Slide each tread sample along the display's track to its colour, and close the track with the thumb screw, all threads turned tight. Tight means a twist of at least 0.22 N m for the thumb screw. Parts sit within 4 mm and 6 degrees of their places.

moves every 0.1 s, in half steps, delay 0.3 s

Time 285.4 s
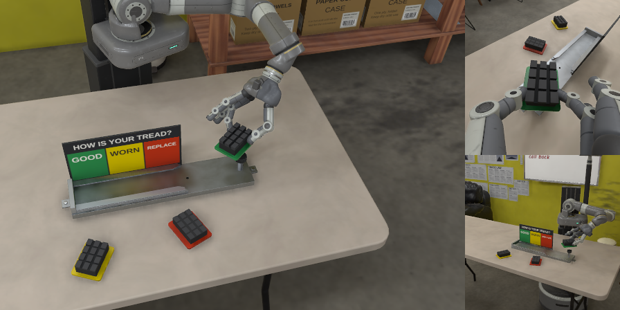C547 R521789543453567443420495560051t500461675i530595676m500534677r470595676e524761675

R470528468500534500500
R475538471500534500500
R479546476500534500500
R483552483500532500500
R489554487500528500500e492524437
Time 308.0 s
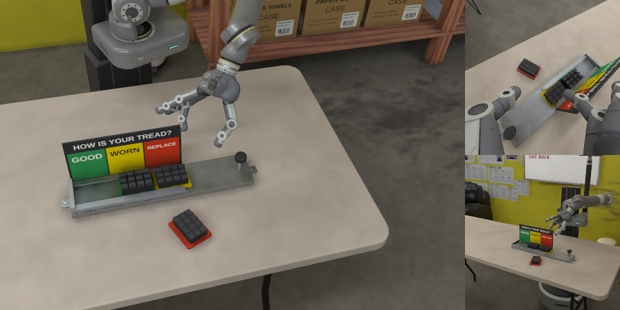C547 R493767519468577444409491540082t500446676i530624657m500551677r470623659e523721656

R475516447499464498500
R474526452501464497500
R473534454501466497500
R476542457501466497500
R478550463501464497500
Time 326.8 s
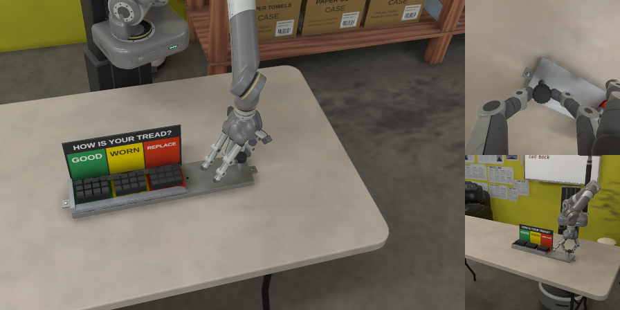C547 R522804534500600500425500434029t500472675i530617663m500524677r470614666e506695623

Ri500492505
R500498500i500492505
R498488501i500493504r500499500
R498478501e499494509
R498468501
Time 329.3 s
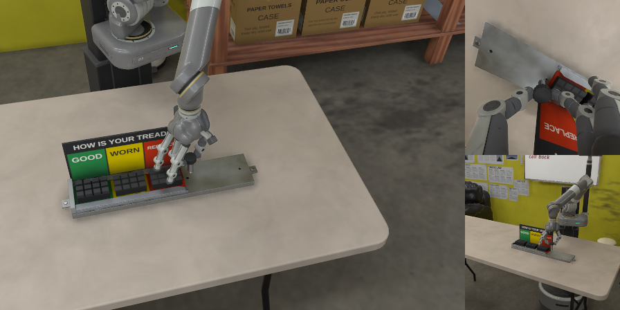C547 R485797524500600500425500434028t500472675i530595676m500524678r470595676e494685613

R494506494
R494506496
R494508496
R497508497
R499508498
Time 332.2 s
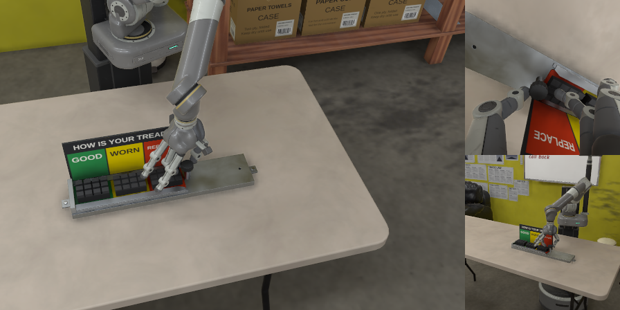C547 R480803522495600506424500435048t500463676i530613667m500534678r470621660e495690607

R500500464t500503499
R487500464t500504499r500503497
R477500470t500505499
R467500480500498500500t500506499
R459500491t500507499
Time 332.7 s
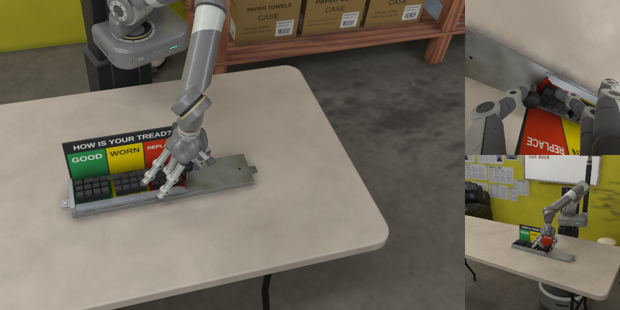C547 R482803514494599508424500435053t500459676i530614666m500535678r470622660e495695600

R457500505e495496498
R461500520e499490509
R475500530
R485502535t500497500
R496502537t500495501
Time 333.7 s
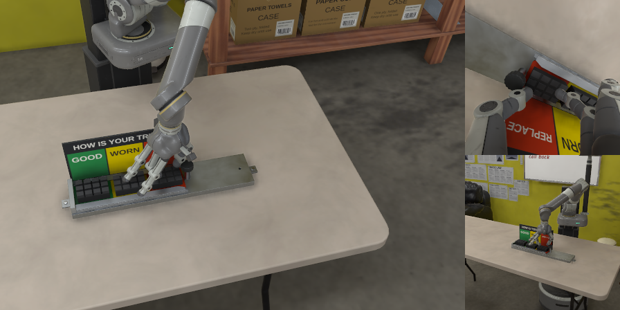C547 R470803519494599508424500435043t500469674i530614666m500535678r470622659e492692601

R543502489t500493501
R532504478
R522504471t500499500
R511502466t500501500
R499500467t500503500
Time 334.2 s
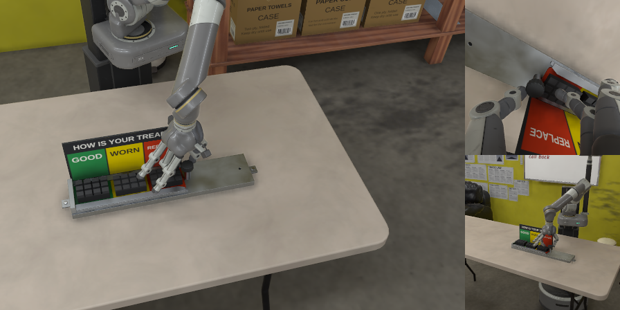C547 R480803521493599508425500434054t500458677i530614666m500535678r470622659e495692605

R489498468t500504499
R477500472t500506499
R466500482t500507499
R459500493t500508499
R456500507t500508499
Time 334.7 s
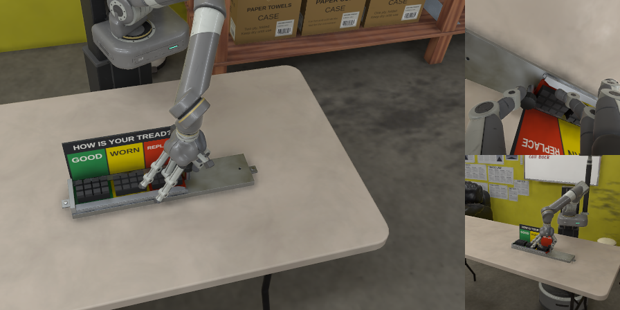C547 R481803512494599508424501434056t500456677i530614666m500535678r470622659e494697598

R457500524501498502500t500505499
R472500534
R488502536t500498500e507484525
R500502536t500496501
R512502538t500494502
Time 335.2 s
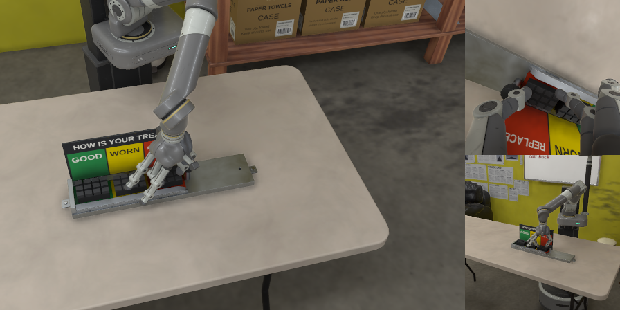C547 R471803512494599508424500436044t500468675i530614666m500535678r470622659e491695596

R523502534t500491502
R535502526t500489502
R543502514t500487502
R549502501t500487502
R546502486t500490502
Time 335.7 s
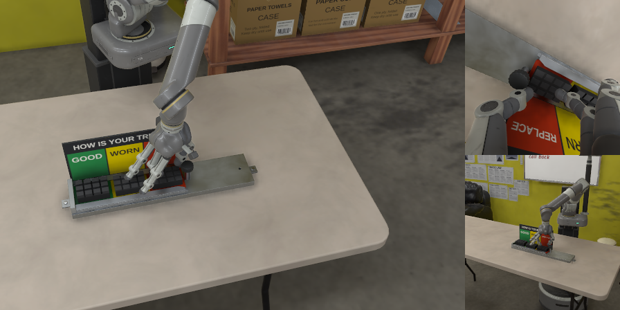C547 R471803521493599508424500435042t500470674i530614666m500535678r470622659e492691602

R532504476t500496501
R520502472t500499500
R508500469t500504499
R497502467t500506499
R487500469
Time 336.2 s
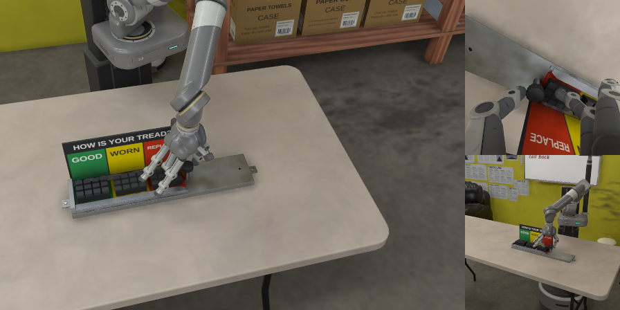C547 R481803519493599508425500434056t500456677i530614666m500535678r470622659e495693604

R488500472t500507499
R501502478t500508499
R517500500t500508499
R532500535t500503500
R519500559t500499500e520478550
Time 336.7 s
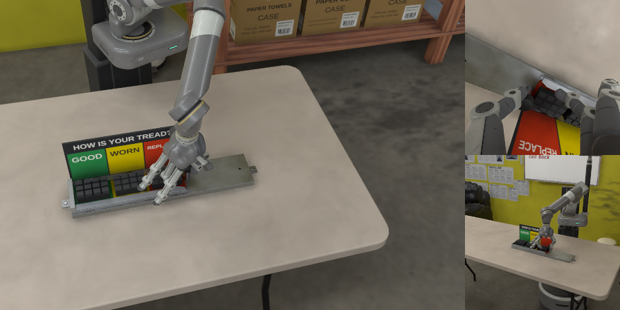C547 R480804511493599508424500435053t500459676i530614666m500535678r470622659e494698597

R489498565
R470500547
R469500515
R482500492
R503500480
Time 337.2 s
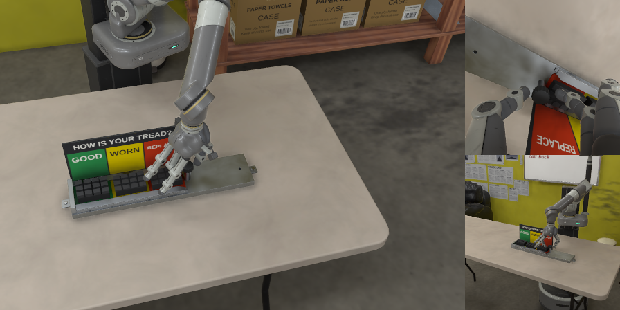C547 R483804522493599508424500435049t500463676i530614666m500535678r470622659e497694605

R514500474
R513500472t500502500
R506500470t500503500
R498500471t500504500
R490500472
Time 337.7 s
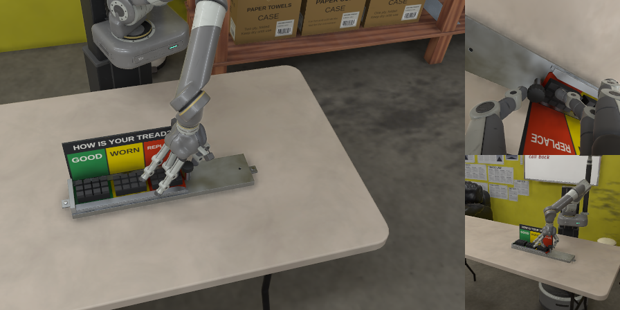C547 R481804519493599508424500435053t500460676i530614666m500535678r470622659e496694604

R484500472t500506499
R481500477t500508499
Rt500510498
Rt500513498
Rt500515497
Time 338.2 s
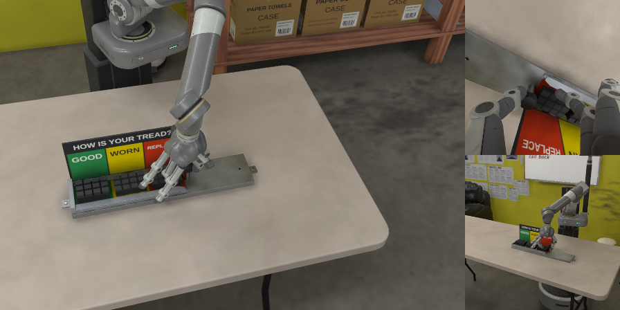C547 R481804513494599509424501435056t500456677i530614666m500535678r470623659e494697598

Rt500516497
R496500489t500517497
R505500479498496501500t500518497
R517500488498488501500t500515497
R534500513500476500500t500501500
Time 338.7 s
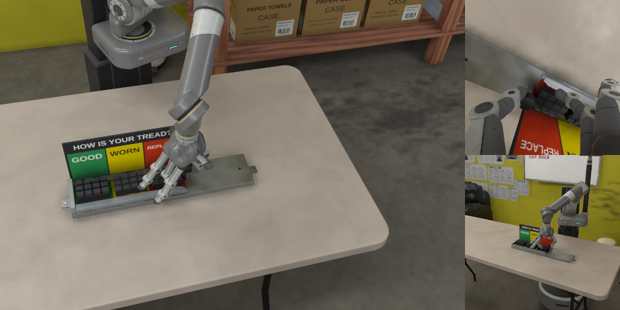C547 R481804513494599508424501435056t500457676i530614666m500535678r470623659e494697597

R535500532500468500500t500493501
R522500539500464500500t500491502e509478537
R506500540500464500500
R493498539500466500500t500496501
R483500529500466500500t500501500i500510491m500497499r500502498
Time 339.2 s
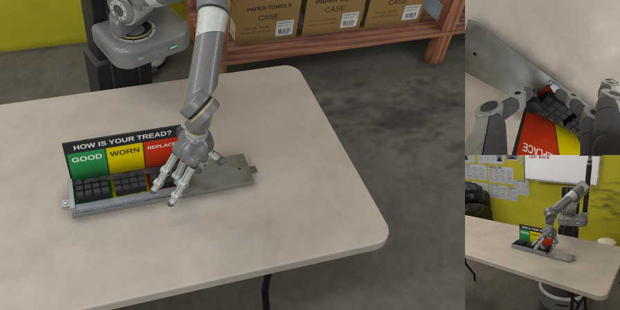C547 R487804515492599506439500421044t500468675i530614666m500535678r470623659e495696600

R478504516500466500500t500510498i500508493m500485497r500499500
R481506507501474502500t500503500i500510492m500496500r500502498
Rt500512497i500505496m500484496r500500499
Rt500498501i500503497m500505502r500505496
R500500500500500500500i500505496
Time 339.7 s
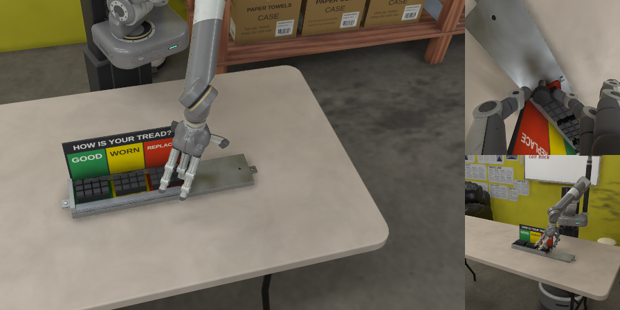C547 R484804522491600503468500405038t500467675i530617664m500528677r470620661e493688607

Rt500502500i500503497m500496500
Rt500514496i500498502m500477492r500500499
Rt500525491i500492506m500462483r500495504
Rt500526490m500463482r500492507
R500498500t500526490i500492506m500463482r500493505
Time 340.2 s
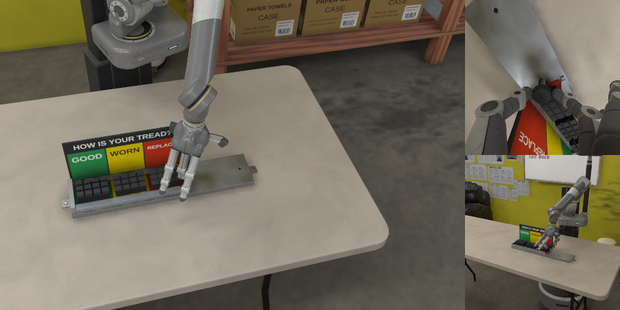C547 R483805522490599503471500404034t500469675i530623658m500526677r470622659e492688607

Ri500492505r500495504
Ri500492505r500496503
Ri500492505r500494504
Ri500492505r500496502
Ri500492505r500498501
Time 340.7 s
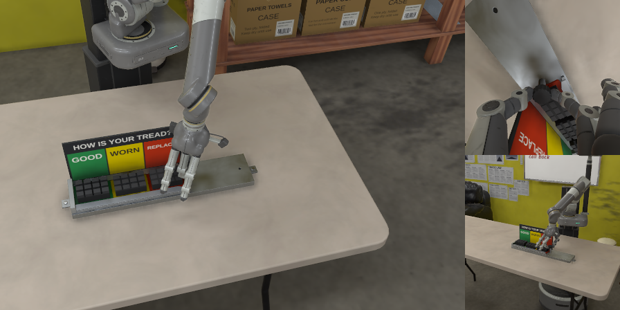C547 R483805522490599503470500404028t500472675i530611667m500523676r470611668e492688607

Ri500492504r500498501
R499496498i500493503r500495503
hold
Ri500496502
hold
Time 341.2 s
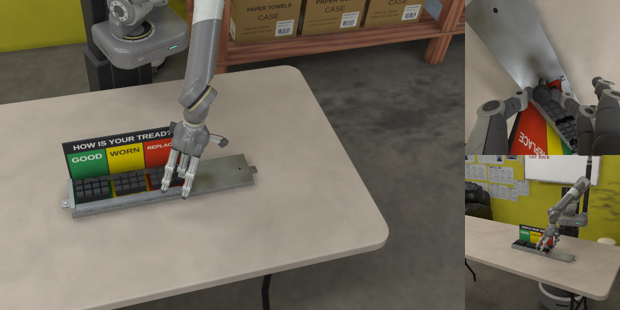C547 R483805522490599503470500404028t500472675i530599674m500523676r470606671e492688607

hold
R499496498500512500500
R499496498500526500500
R499496498500530500500
R499496498500530500500
R499496498500532500500
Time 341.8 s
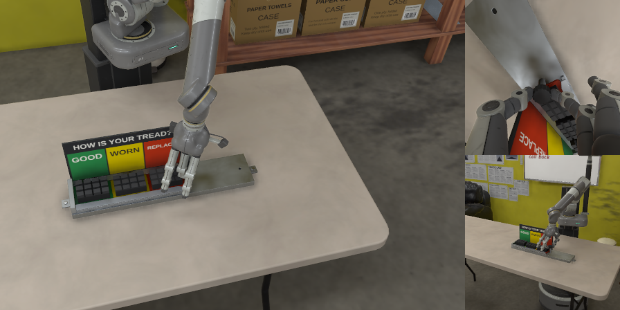C547 R483805522490599503467500406028t500472675i530594676m500523676r470602674e492688606

R499496498500532500500
R499496498499532498500
R500500500500496500500
hold
hold
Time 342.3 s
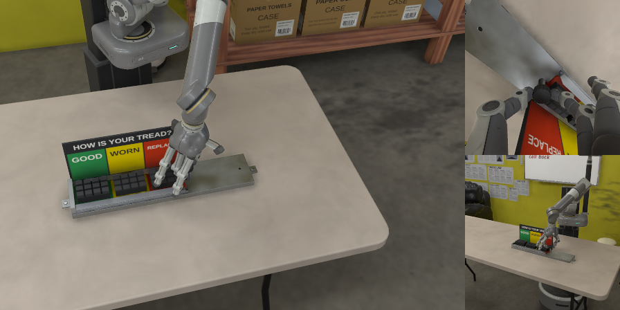C547 R483805522491599506443500418028t500472675i530594677m500523676r470602674e494691606

hold
hold
R498498501500518500500
R498498501500530500500
R498498501498532501500
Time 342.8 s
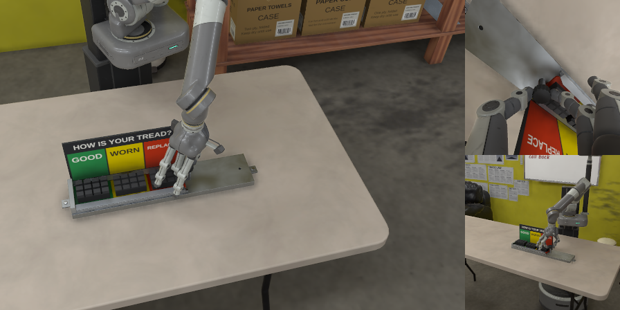C547 R483805522491599506446500416028t500472675i530594677m500523676r470602674e494690606

R498498501498532501500
R500500500500496500500
hold
hold
hold
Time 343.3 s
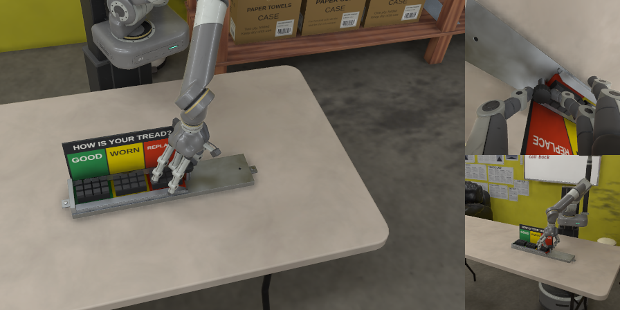C547 R483805522492599506432499426028t500472675i530594677m500523676r470602674e495692606

hold
Rt500520493m500472489r500499500
Rt500507498m500490497
Rt500499500m500501500r500501500
Rt500498500m500502500r500501500
Rt500497500m500503500
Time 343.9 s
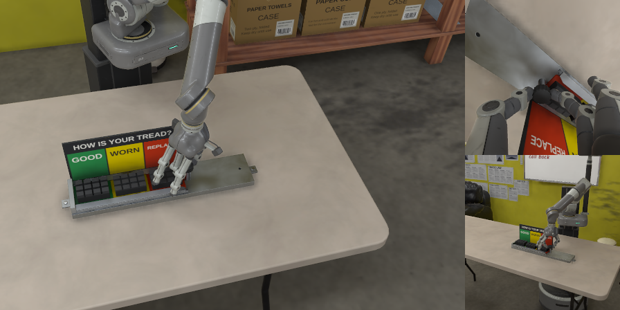C547 R483805522492599506439500421028t500472675i530594677m500523676r470601674e494691606

hold
hold
R500500500
Ri500510495m500502500r500508495
Ri500519490m500503501r500511493
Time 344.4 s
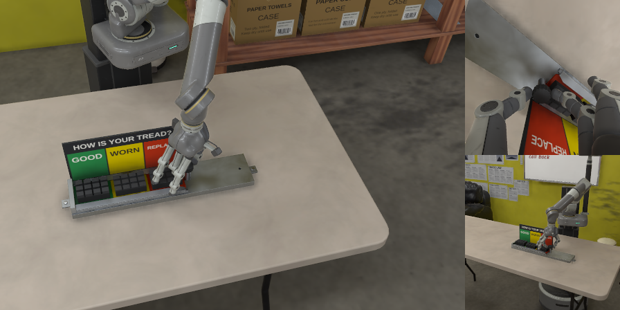C547 R483805522492599506437500422035t500468675i530594677m500527677r470601674e495691606

Rt500499500i500524486m500503501r500512492
Ri500516489m500503501r500511492
Rt500499501i500510492r500510492
Ri500508493r500510491
Rr500508493
hold
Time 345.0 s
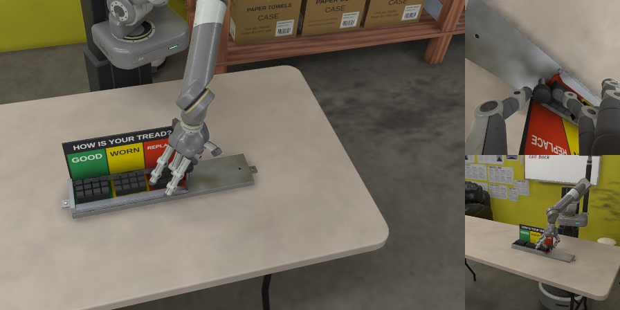C547 R483805522492599506437500422039t500468675i530616664m500530678r470613666e495691606

R501502502i500502498
hold
R500500500
hold
hold
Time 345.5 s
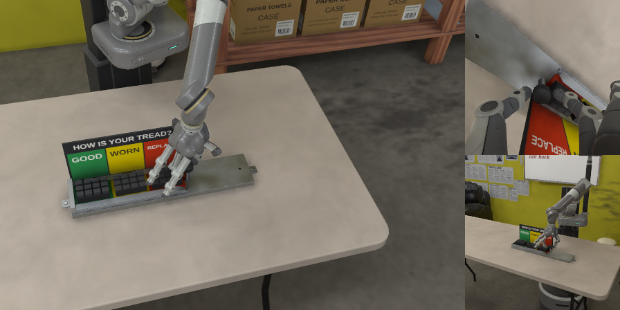C547 R483805523492599506437500422041t500467676i530624658m500531678r470624657e495691606

R501478504496502495500t500492500m500508500
R503454508492506490500t500488500m500512500
R505434513486510484500
R509426520482512479500
R513424525479514478500
R514426527477514478500e448434580
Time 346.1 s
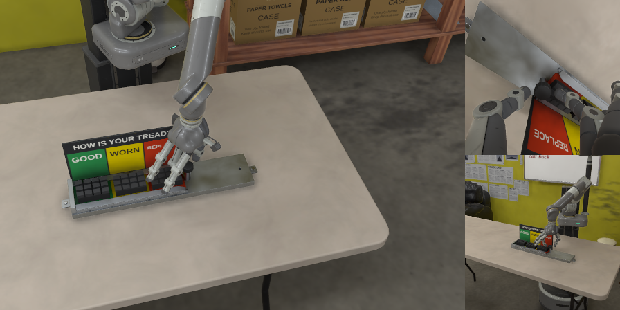C547 R483800523496600503435500424051t500462676i530624657m500536678r470624657e492686609

R516428526477512478500e442440580
R516430526481512481500
R509444520486510486500
R507462514493506492500
R504482505497502497500
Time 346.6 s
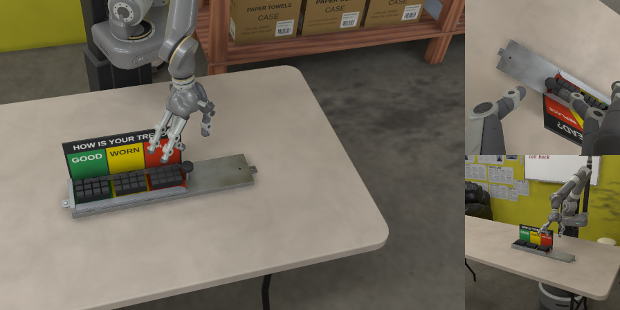C547 R487779529516597482426499432064t500455676i530624657m500542678r470624657e478667630

hold
hold
R500500500
hold
hold
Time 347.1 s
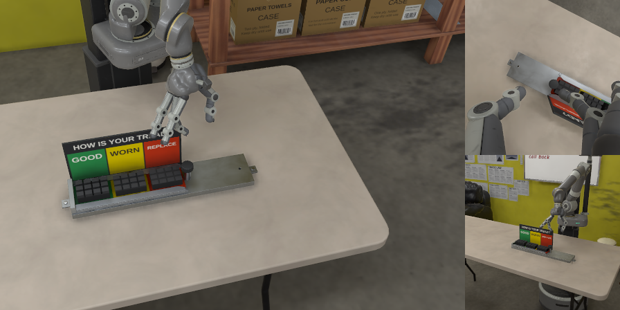C547 R489770532522594474423500436064t500455676i530624657m500542678r470624657e468661639

hold
hold
hold
hold
hold
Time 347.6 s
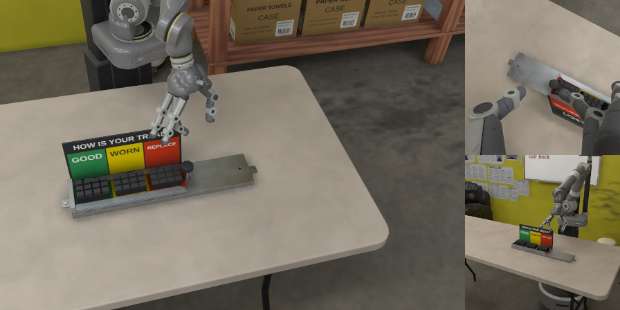C547 R489770532522594474423500436064t500455676i530624657m500542678r470624657e468661639

hold
hold
hold
hold
hold
